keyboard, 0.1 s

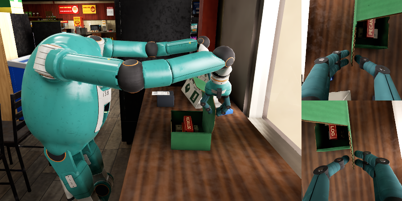R 240 328 846, 5 92 38, 99 0 -14, 11, tips 0 -14 144, 12 14 146, -12 14 146. L 269 329 1189, -2 92 -39, -100 0 5, 12, tips 0 15 145, 12 -14 146, -12 -14 146. Base. Camera 527, 0 32 95, 100 1 0

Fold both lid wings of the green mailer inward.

R> x5 L> x6 middle 0 1 0
